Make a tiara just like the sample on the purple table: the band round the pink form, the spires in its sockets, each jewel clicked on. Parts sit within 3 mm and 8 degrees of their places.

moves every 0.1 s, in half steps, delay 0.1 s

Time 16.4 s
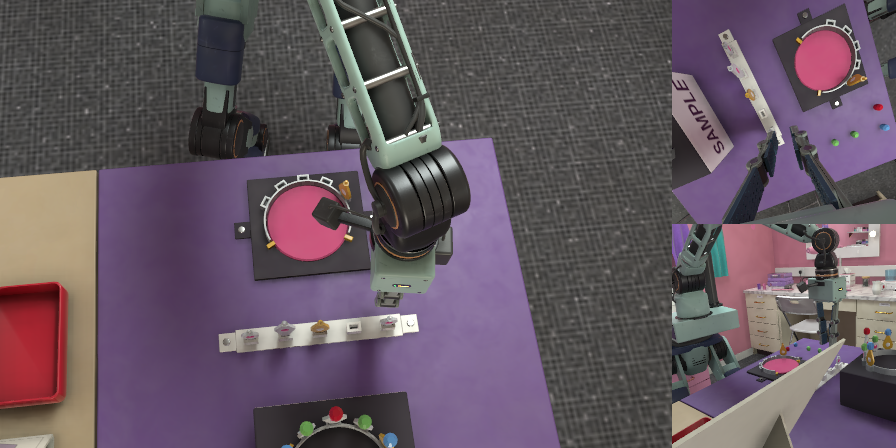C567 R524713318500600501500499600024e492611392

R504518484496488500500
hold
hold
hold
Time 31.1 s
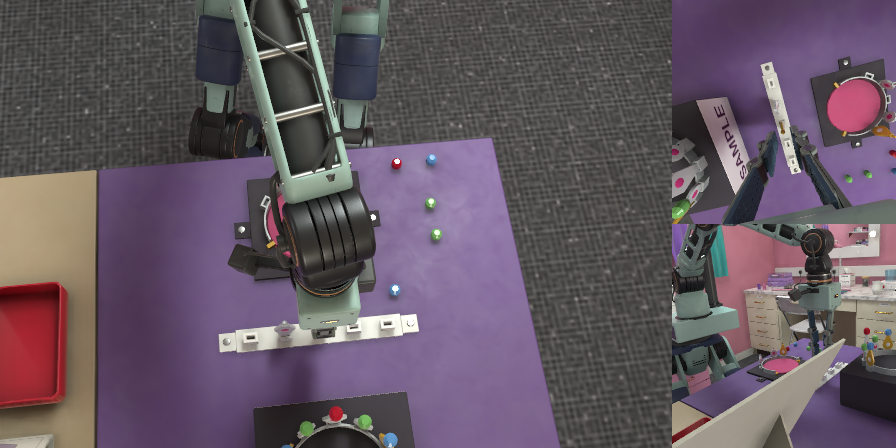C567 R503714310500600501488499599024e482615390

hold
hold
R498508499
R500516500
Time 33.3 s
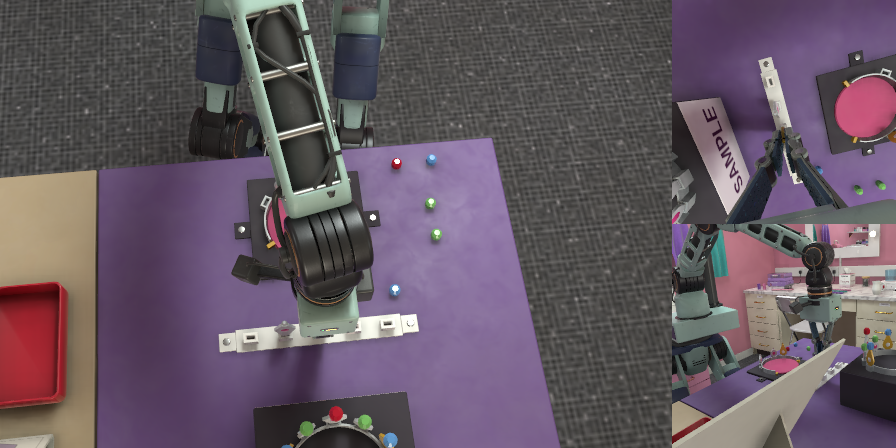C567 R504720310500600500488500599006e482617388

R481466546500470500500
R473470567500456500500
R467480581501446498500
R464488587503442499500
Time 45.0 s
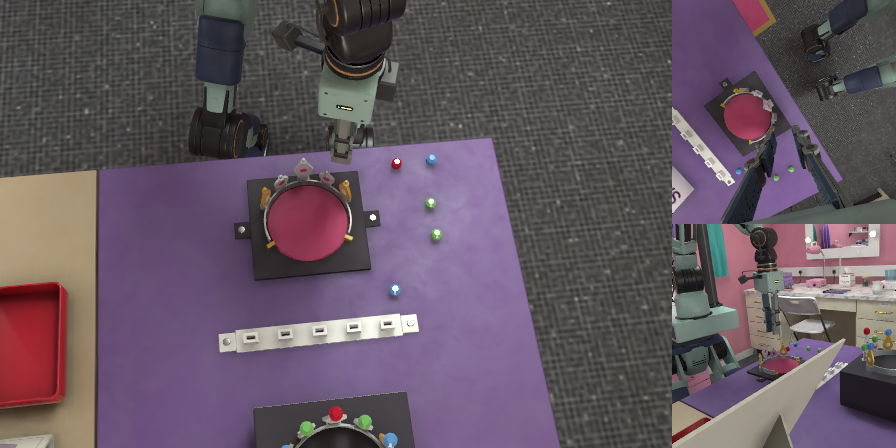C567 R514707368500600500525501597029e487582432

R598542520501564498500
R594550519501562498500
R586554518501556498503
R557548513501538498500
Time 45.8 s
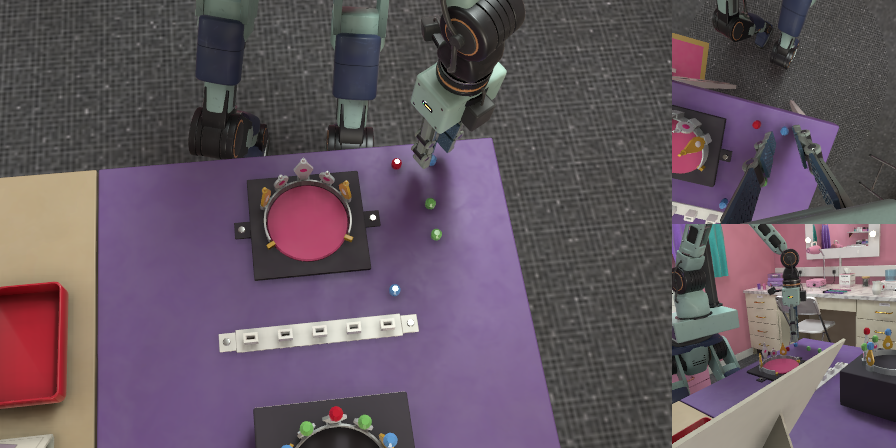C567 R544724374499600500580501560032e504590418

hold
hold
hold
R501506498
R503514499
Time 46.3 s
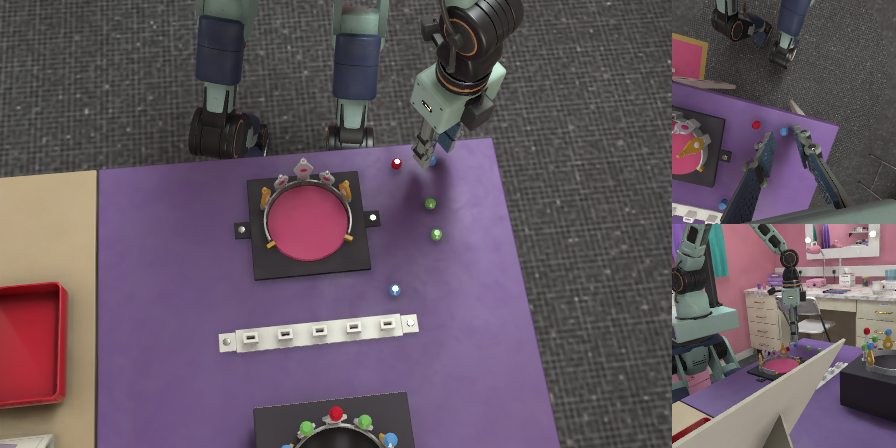C567 R544724374500600500580500560032e504589419

R503522499
R500524500
R498520499
R500512500
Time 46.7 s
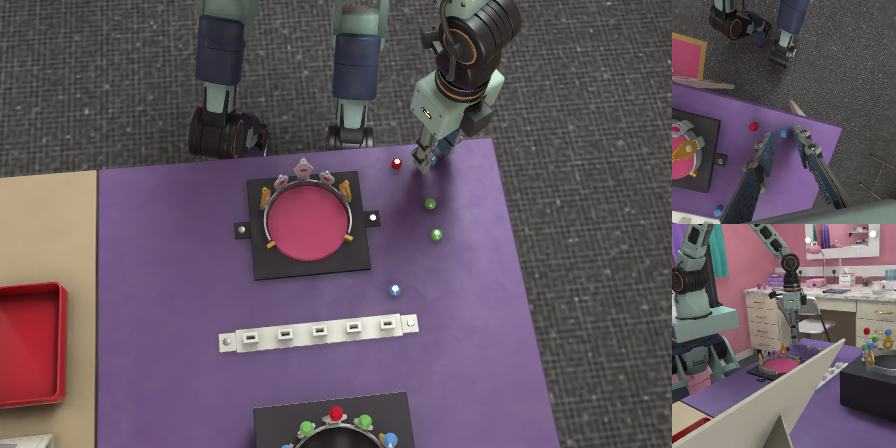C567 R544728374500600500580500560032e505591416

hold
hold
R500500500500500500468
hold
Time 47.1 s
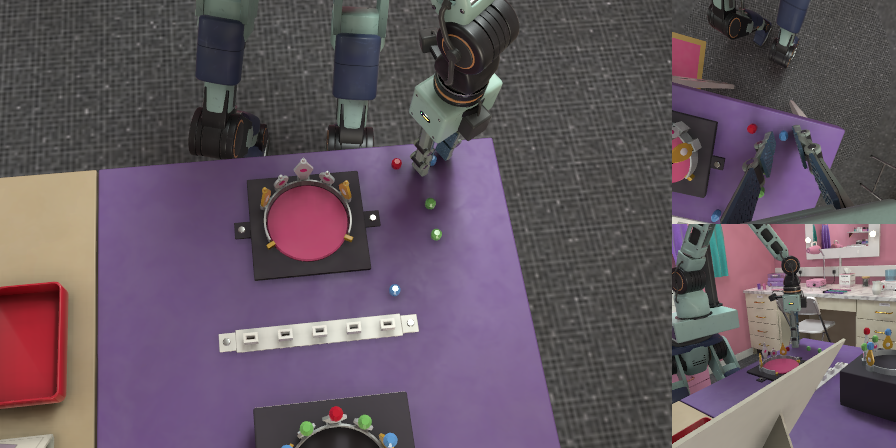C567 R544729374500600500580500560032e506592415

hold
hold
hold
hold
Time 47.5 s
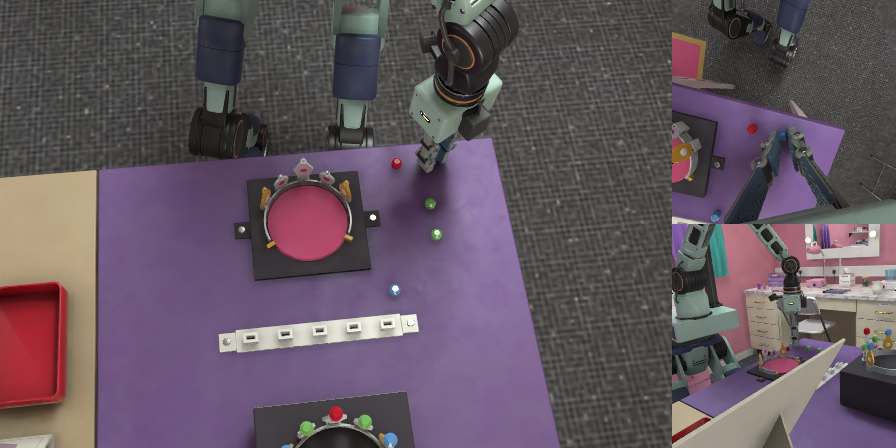C567 R544729374500600500580500560014e506592415

hold
hold
R489478495
R475456488
R450440475
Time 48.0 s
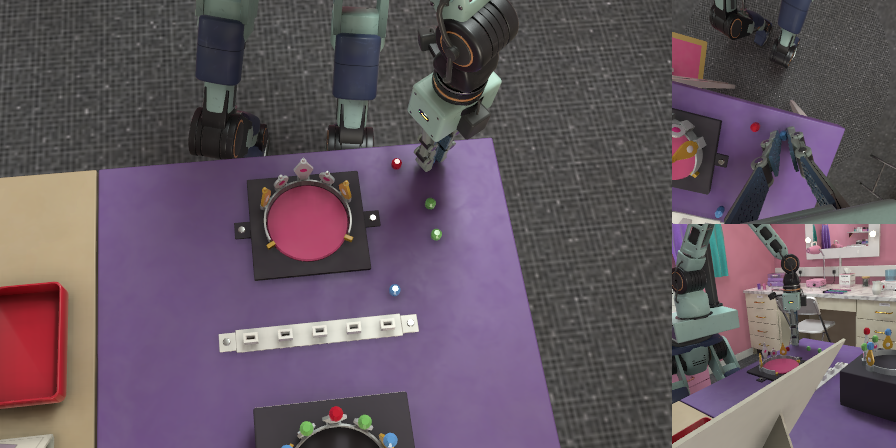C567 R543726373500600500580500560014e505591416

R429436462
R414438456
R409446454
R416464457
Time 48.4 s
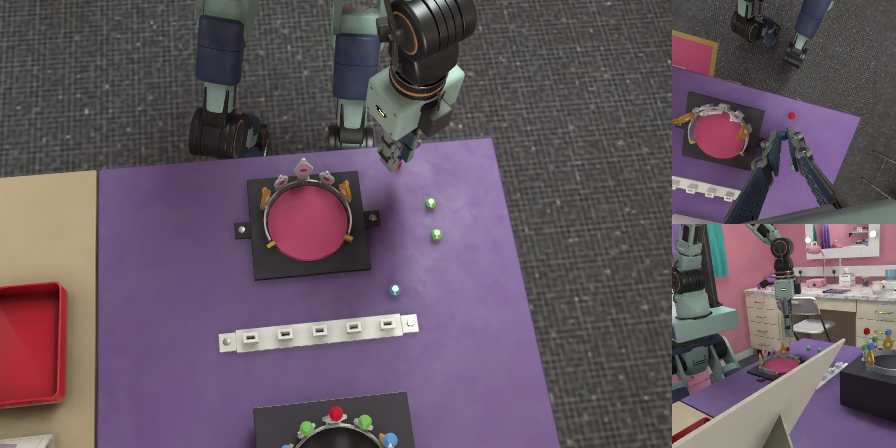C567 R527713365500600500580500560014e495586423

R423478460
R448502474
R474518485
R490518494
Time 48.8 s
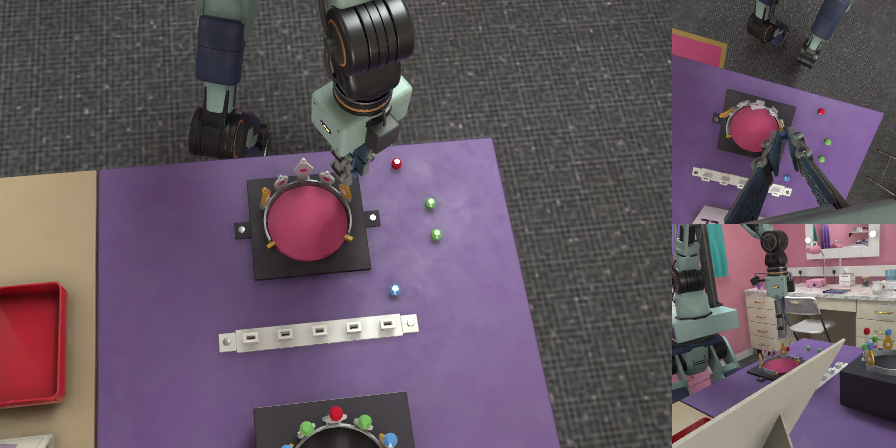C567 R513710358500600500580500560014e489586424

hold
hold
hold
hold
R500502500
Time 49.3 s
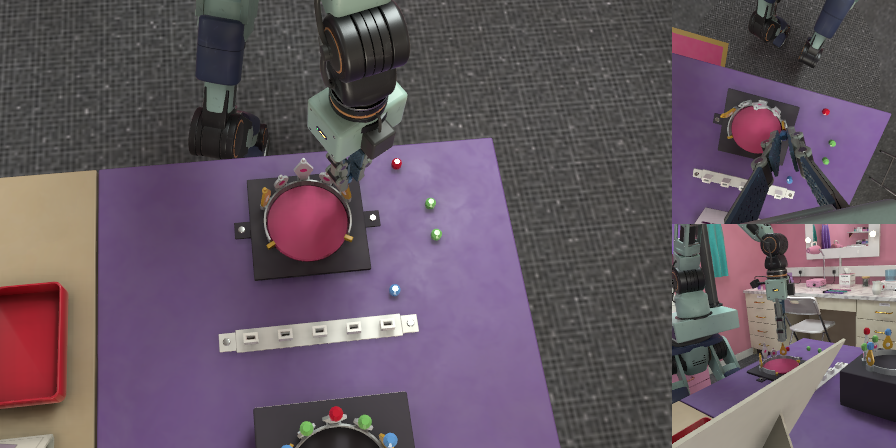C567 R512711358500600500580500560014e489586422

R502504501
R502508501
R500510500
R498510499
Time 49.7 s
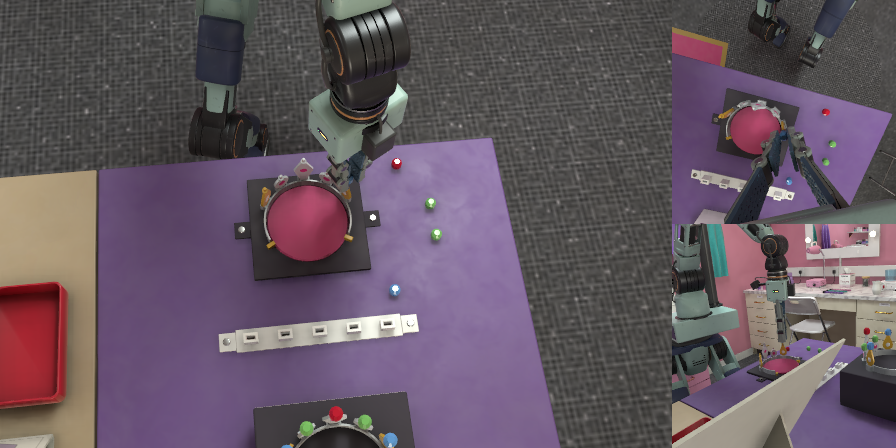C567 R512713358500600500580500560014e489587421

R500510500
R500510500
R500510500
R500514500
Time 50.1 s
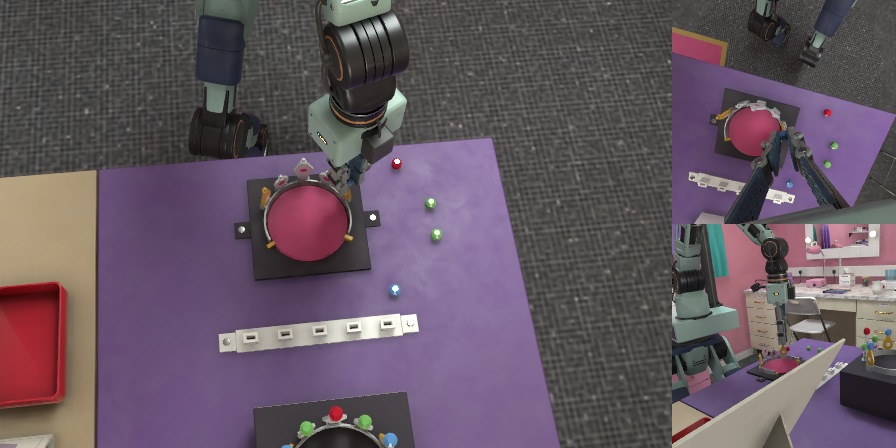C567 R512714358500600500580500560014e489587420

R500518500
hold
hold
hold
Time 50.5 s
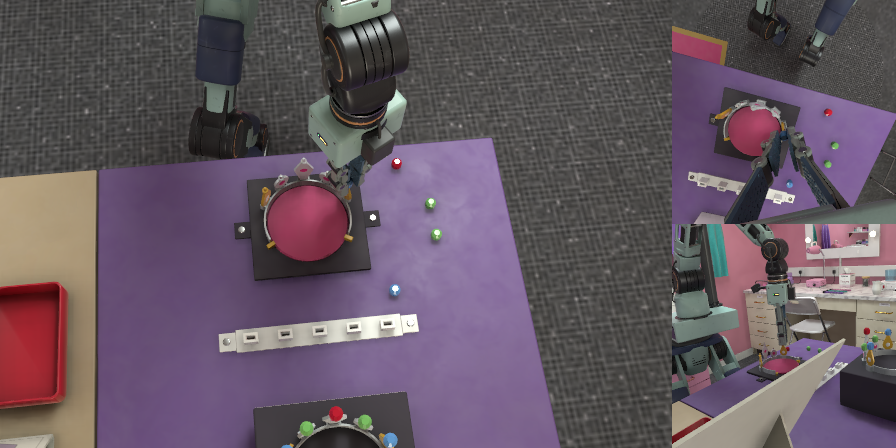C567 R512715357500600499580501560014e489588420

R499510502
R499506502501500498518
R499504502
hold
hold
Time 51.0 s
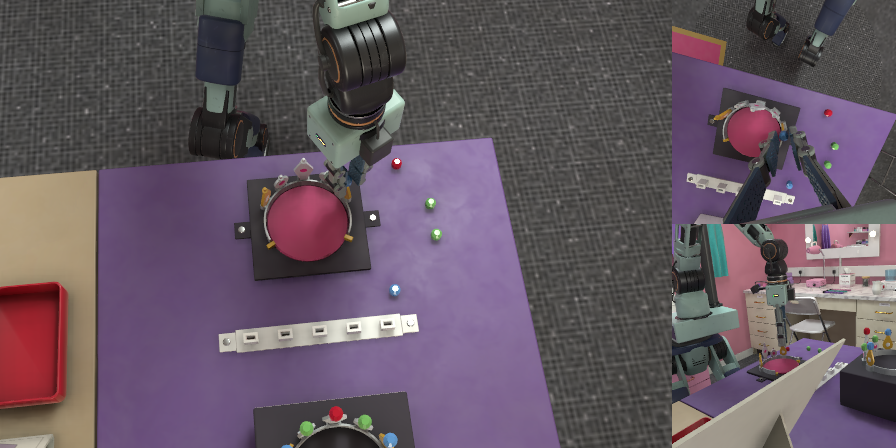C567 R512716358501600500580500560031e489588420

hold
hold
R503476499
R513456501500494500500
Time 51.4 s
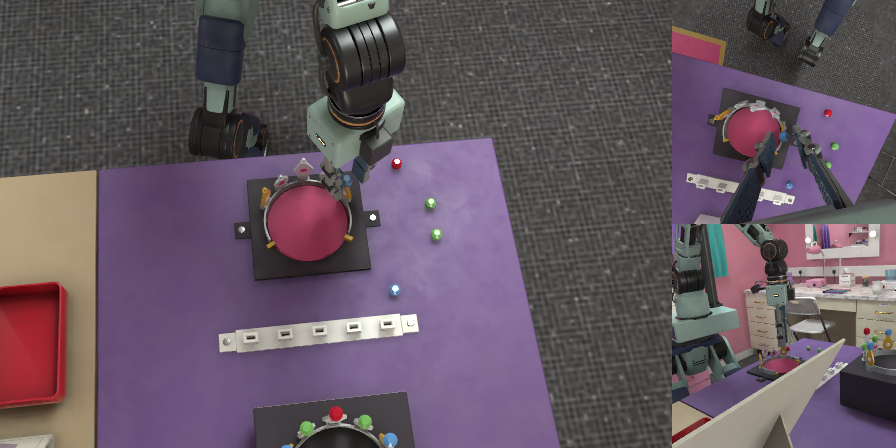C567 R512715358501600500580500560032e489588420

R548460500500476500500
R583482497502460501500
R597516494501452503500
R596542498500452500500
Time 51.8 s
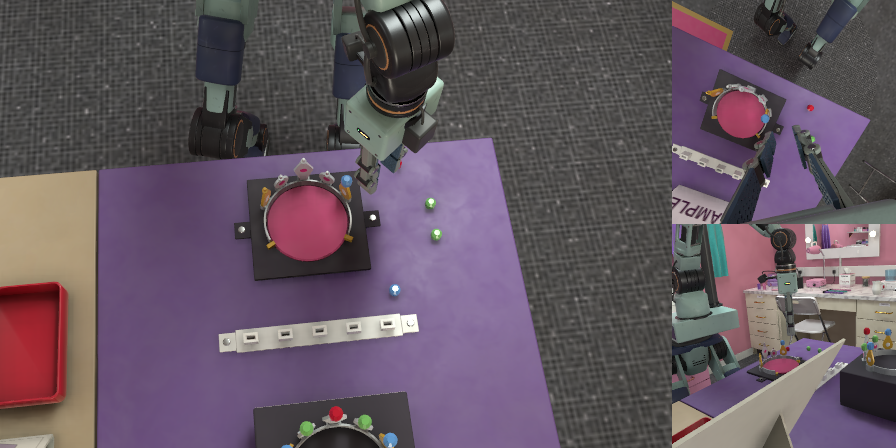C567 R525709357500600500566500575032e491587421

R583554497499460497500
R564552498498470499500
R539546499498480499500
R520534499500490500500
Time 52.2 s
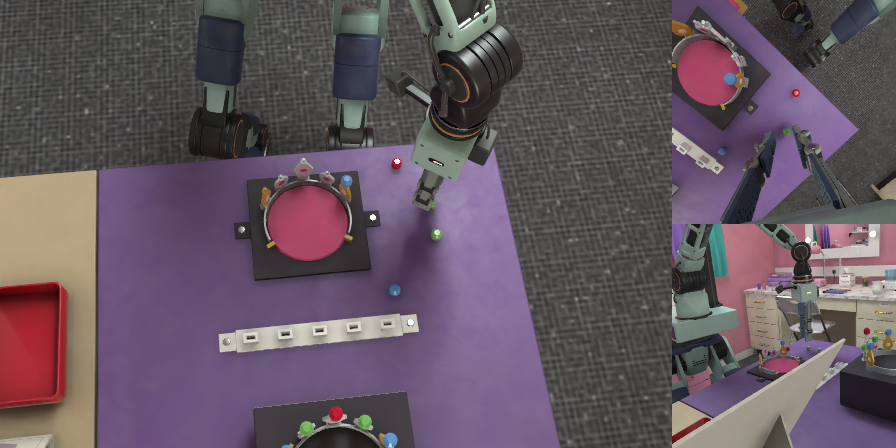C567 R541720357500600500542500591032e498594411

R507518499
hold
R500500500499500497500
hold
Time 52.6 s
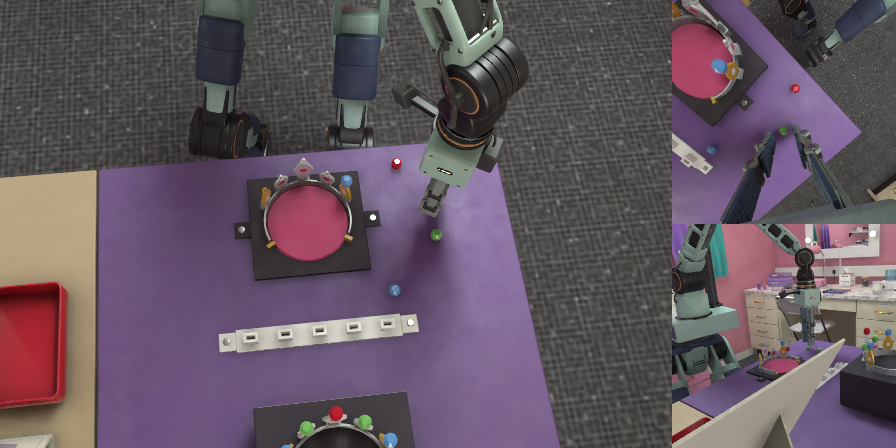C567 R543723356500600500540500592032e500597407

hold
R498506499
R498514499
R498522499
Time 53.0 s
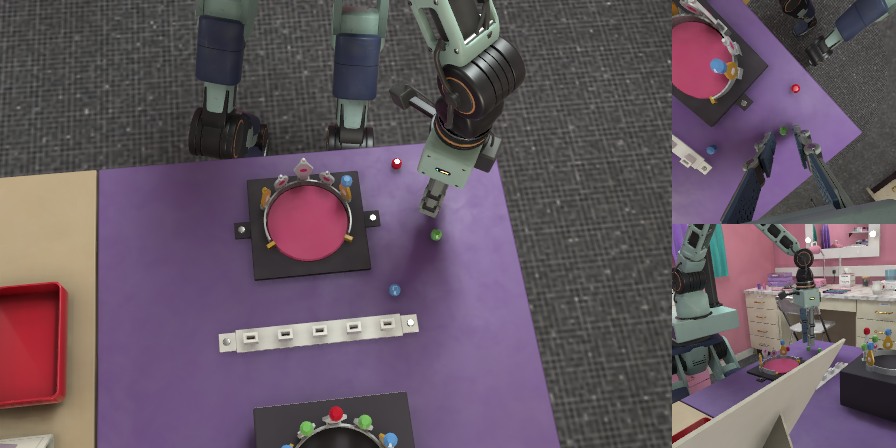C567 R543724356500600500540500592032e500597407

R500526500
R500522500
R502514501e497508490
hold
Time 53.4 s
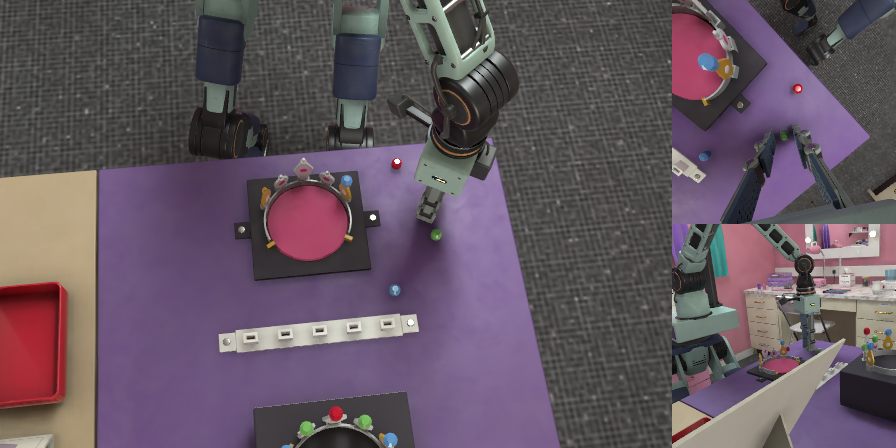C567 R543729356500600500540500592032e500599405

hold
hold
R498500499500500500468
hold
hold
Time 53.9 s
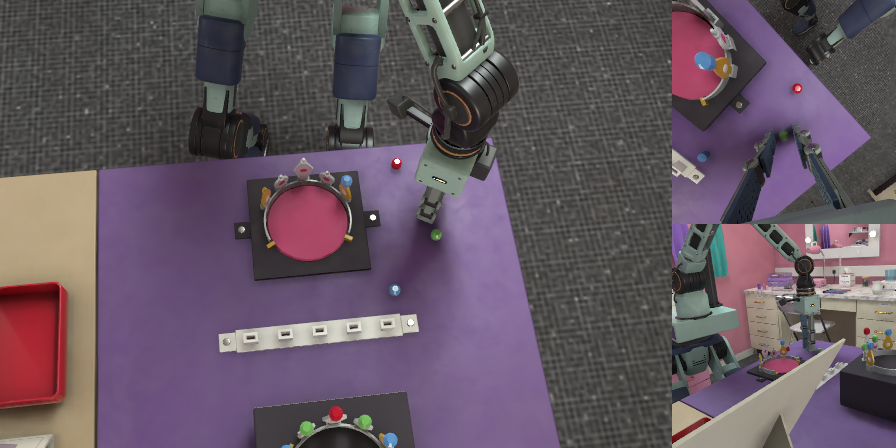C567 R543729356500600500540500592031e500599404

hold
hold
hold
hold
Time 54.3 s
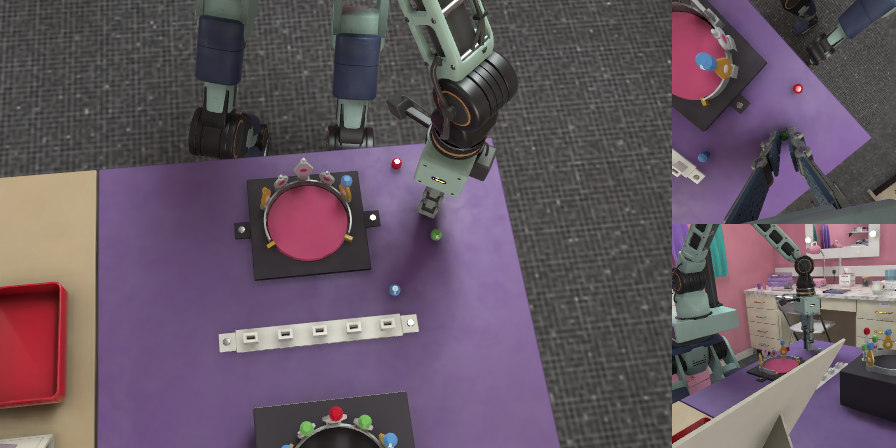C567 R543729356500600500540500592014e500599404

hold
R490472503
R474442505
R444420510
R416418515
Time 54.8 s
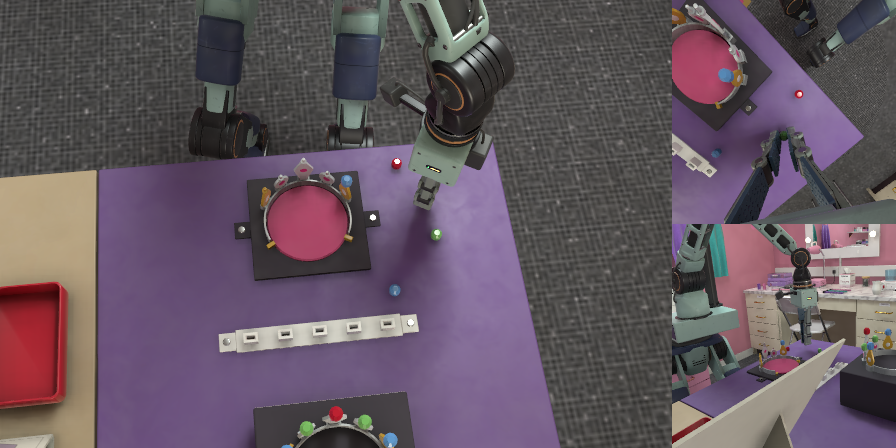C567 R539721357501600500540500592013e497596408

R395426518
R388444519
R393482519
R409518517501500503500
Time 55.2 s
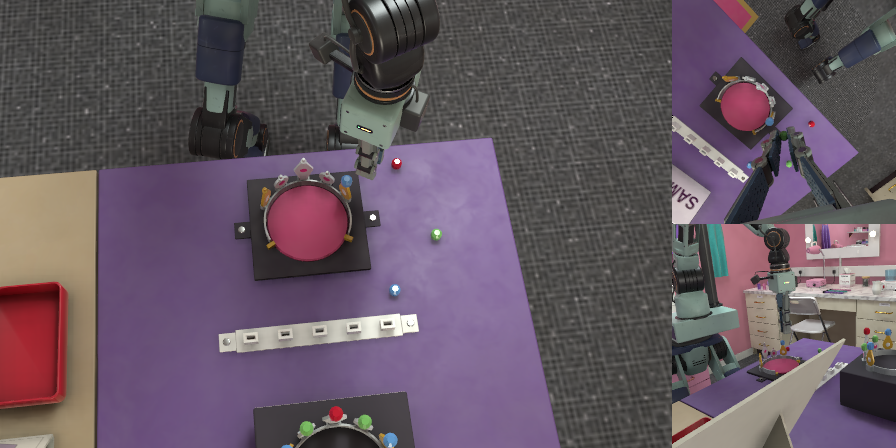C567 R516707361501600499540500592013e487585424

R444540510
R477542504
R495526502
R499508502
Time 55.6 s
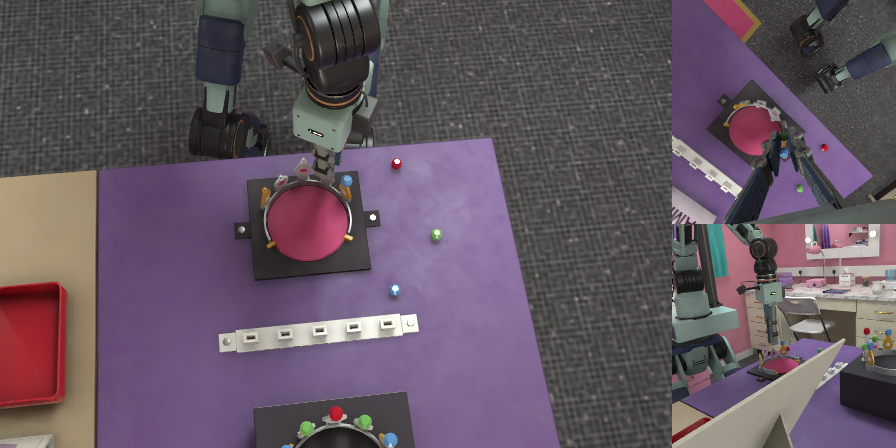C567 R506715363500600500540500592013e483586425

hold
hold
hold
R500502500
R500504500
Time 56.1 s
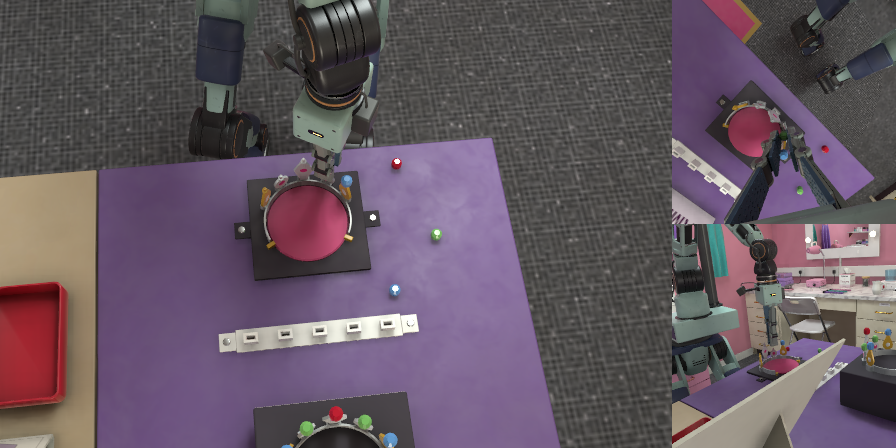C567 R506715363500600500540500592013e483586424

R500508500
R500510500
R500510500
R500510500
